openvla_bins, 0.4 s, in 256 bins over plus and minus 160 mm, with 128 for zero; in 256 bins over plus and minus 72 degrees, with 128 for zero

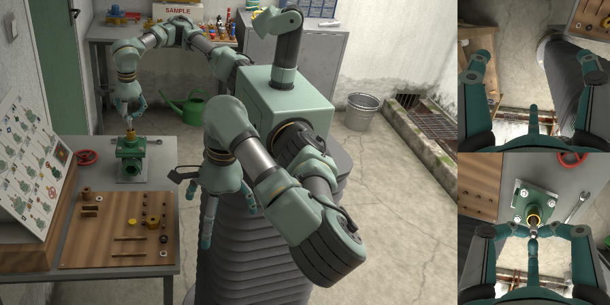R -349 -120 1423, -9 81 58, 7 -57 82, 16, tips 0 -16 132, 14 7 132, -14 7 132. L -27 131 859, -9 82 57, -73 -44 52, 142, tips 0 82 147, 71 -41 147, -71 -41 147. Base. Camera 967, 9 -81 -57

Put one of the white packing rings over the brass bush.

126 150 143 128 128 128 1 128 128 128 128 128 128 128 128 128 128 128 128 128 128 128 255 128 128 128 128 128 128 128 128 128 128 128 128
